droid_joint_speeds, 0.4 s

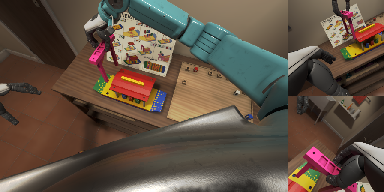R joints 66 13 -58 85 57 -73 6, 520 21 317, 0 1 -100, 61 79 1, 25, tips 15 27 124, 22 66 126, 5 67 125. L joints 2 53 8 113 83 -77 -11, 375 327 263, -16 -25 -96, -84 54 0, 96, tips 15 12 123, 21 -106 124, 4 -106 125. Torso joints 463. Base. Head -17 63. Camera 87 -18 680, 43 -13 -89, -30 -96 0

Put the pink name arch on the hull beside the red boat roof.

[-0.27, -0.16, -0.17, -0.34, -0.24, 0.43, -0.12, 0.90, 0.002, 0.000, -0.001, 0.000, 0.000, 0.000, 0.000, 0.000, 0.000, 0.00, 0.00, 0.00, 0.00, 0.00, 0.00, 0.00, 0.00, 0.000, 0.000, 0.000, 0.000, 0.000, 0.000, 0.000, 0.000, 0.000, 0.001, 0.000, 0.000, 0.000, 0.00, 0.00]
